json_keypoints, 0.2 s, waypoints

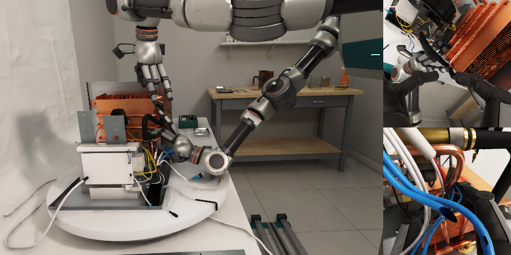R 746 24 228, 95 -9 30, -30 6 95, 4, tips 0 -7 144, 23 10 148, 0 14 149, -23 91 138. L 732 61 394, 16 -25 -95, 66 -70 29, 23, tips 0 21 129, 23 -103 129, 0 -20 131, -23 -102 129. Base. Camera 475 794 475, 16 -95 -26, -99 -16 -3
{"right": {"points": [632.0, 34.7, 191.6, 749.4, 23.2, 216.4, 742.4, 24.6, 238.8], "thumb": [0.0, -7.0, 143.8], "index": [23.0, 10.3, 147.9], "middle": [0.0, 14.2, 148.6], "ring": [-23.0, 90.9, 138.0]}, "left": {"points": [713.5, 91.4, 508.5, 746.7, 46.0, 400.2, 718.1, 76.2, 387.6], "thumb": [0.0, 21.2, 129.0], "index": [23.0, -102.6, 129.1], "middle": [0.0, -20.0, 130.9], "ring": [-23.0, -102.2, 129.2]}, "base": [0.0, 0.0, 0.000]}

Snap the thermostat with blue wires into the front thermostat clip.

{"right": {"points": [632.8, 31.7, 189.7, 749.5, 18.0, 216.1, 743.6, 19.2, 235.2], "thumb": [0.0, -6.0, 143.5], "index": [23.0, 3.2, 145.3], "middle": [0.0, 6.9, 146.0], "ring": [-23.0, 90.9, 138.1]}, "left": {"points": [714.0, 90.6, 508.3, 746.9, 45.4, 399.9, 718.7, 75.3, 387.4], "thumb": [0.0, 20.6, 129.2], "index": [23.0, -103.0, 129.4], "middle": [0.0, -19.2, 130.6], "ring": [-23.0, -103.0, 129.4]}, "base": [0.0, -0.2, 0.000]}
